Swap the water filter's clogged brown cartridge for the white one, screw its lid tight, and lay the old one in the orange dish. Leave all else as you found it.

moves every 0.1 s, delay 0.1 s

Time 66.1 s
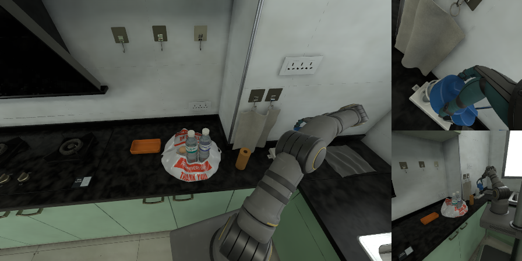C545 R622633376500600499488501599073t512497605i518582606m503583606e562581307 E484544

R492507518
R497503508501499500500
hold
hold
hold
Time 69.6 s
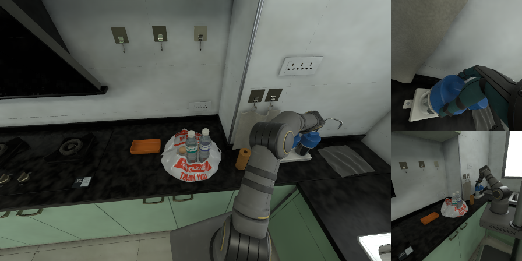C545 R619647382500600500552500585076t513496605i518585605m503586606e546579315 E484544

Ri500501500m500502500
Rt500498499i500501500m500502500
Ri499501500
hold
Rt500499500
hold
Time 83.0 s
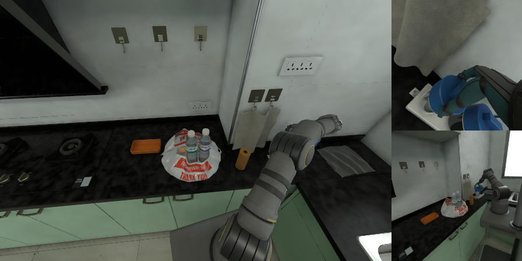C545 R620649383500600500497500600074t513496605i518582606m503582605e561585313 E484544

R500501501500528500500
R500501501500529500500
R500501501500529500500
R501501500500529500500e474496509
R501501500500528500500
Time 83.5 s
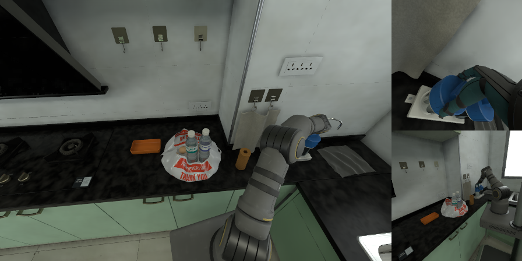C545 R620649383500600500533500594074t511496605i519582606m504583605e553580314 E484544

R501501500500528499500t503532501i498482502
R501501500500529499500
R501501500500529499500t505532501i497482502
R501501500500529500500
R501501499500529500500t507531501i497481502
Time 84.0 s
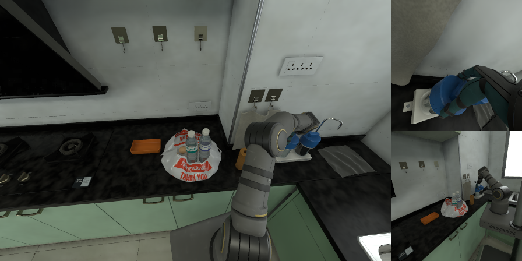C545 R620649383500600500564500577074t510497605i519583606m504583606e543581318 E484544

R501501499500529500500
R502501499500525500500t510531501i496480502
R501500499500495500500t513530501m498484500
hold
hold
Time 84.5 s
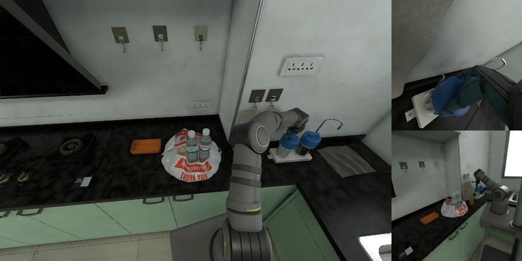C545 R619649384500600501583500556070t513500606i520581607m506584605e537585322 E484544

Rt501527500m499484499
Rt497527500
Rt497518501i498488501m500490500
R503500495499501500500t499504501i500497501m500498501
R504499493t500499500i500501500m500501500
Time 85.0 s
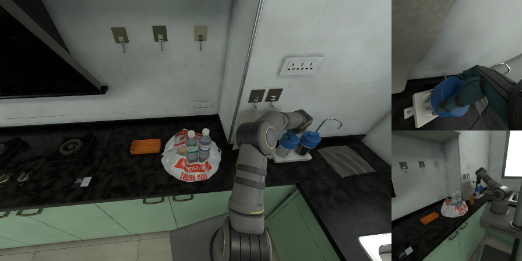C545 R619649384500600501575500566070t520500606i517581606m503583606e540582320 E484544

Rt500499500i500501500m500501500
R503498494499501500500t500499500i499500500m500502500
R503493496t499499500m500502500
R502483496t498499499m500502500
R500468495501499502500t498499500m500502500
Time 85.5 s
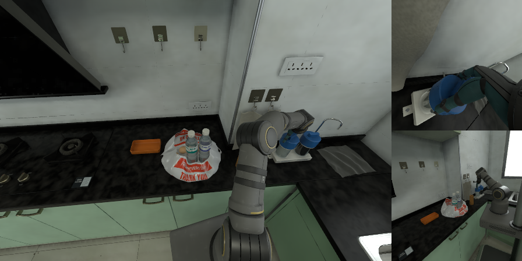C545 R620648382500600500576500565078t521496605i519587605m504587606e540582320 E484544

R494455493502495506500t491497499i499501500m500498500
R486447486505489513500t492497499m500496499
R476449477508483520500e511468466
R464459469511477526500m500496500
R452475465513472530500t500510502i500495502
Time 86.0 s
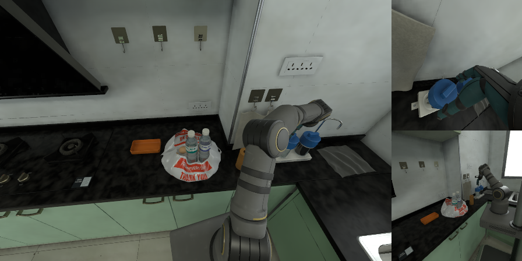C545 R616632378487599504568506573079t513493604i517586605m504584605e541575314 E484544

R443495467515470533500t500502500i500501499m500499500
R439512472515469534500t500502500i500498500m500499500
R438528480515469534500t499500500
R439538487515469534500t500513501i500492502m500494500
R441545493515470534500t500500499i500498500m499500500
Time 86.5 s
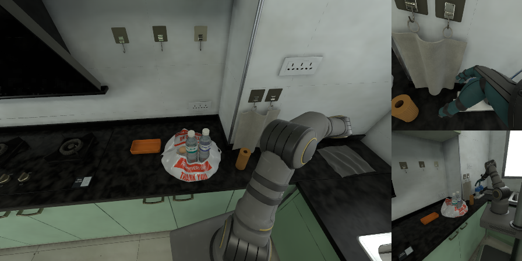C545 R593633367446584508532512594073t512497605i517583606m504582605e547567303 E484544

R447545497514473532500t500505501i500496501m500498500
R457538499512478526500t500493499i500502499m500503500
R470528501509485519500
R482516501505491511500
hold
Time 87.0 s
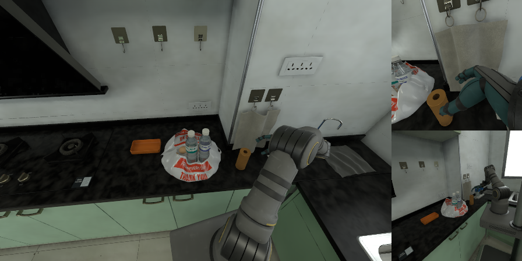C545 R575646366420560498499502600070t512498605i517581606m504581605e557577308 E484544

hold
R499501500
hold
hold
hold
